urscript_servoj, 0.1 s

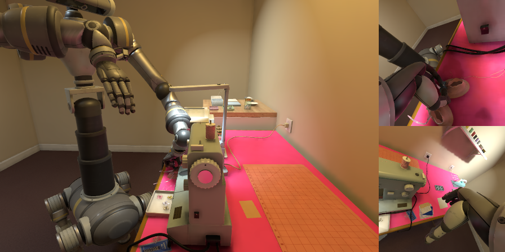R joints 84 32 -90 98 -130 74 -108, 594 -65 1142, 0 0 -100, 100 0 0, 81, tips 13 -10 103, 18 89 104, 3 90 105, -11 90 102, -24 88 86. L joints 31 27 -58 56 61 -92 -148, 387 251 763, 7 10 -99, 98 16 9, 7, tips 15 -25 90, 15 -51 91, 6 -37 58, -8 -35 52, -18 -34 47. Torso joints 381. Camera 1102 -279 1246, -72 63 -29, 66 75 -1
servoj([1.4712, 0.5603, -1.5694, 1.7129, -2.2675, 1.2935, -1.8893]) # right
rq_move(0) # right
set_thumb([0.013, -0.010, 0.103]) # right
set_index([0.018, 0.089, 0.104]) # right
set_middle([0.003, 0.090, 0.105]) # right
set_ring([-0.011, 0.090, 0.102]) # right
set_little([-0.024, 0.088, 0.086]) # right
servoj([0.5464, 0.4727, -1.0038, 0.9728, 1.0592, -1.5997, -2.5792]) # left
rq_move(234) # left
set_thumb([0.015, -0.025, 0.090]) # left
set_index([0.015, -0.051, 0.091]) # left
set_middle([0.006, -0.037, 0.058]) # left
set_ring([-0.008, -0.035, 0.052]) # left
set_little([-0.018, -0.034, 0.047]) # left
set_torso([0.381])

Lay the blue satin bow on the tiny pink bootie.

rq_move(205) # left
set_thumb([0.014, -0.019, 0.092]) # left
set_index([0.014, -0.059, 0.091]) # left
set_middle([0.005, -0.037, 0.062]) # left
set_ring([-0.008, -0.035, 0.054]) # left
set_little([-0.018, -0.033, 0.047]) # left
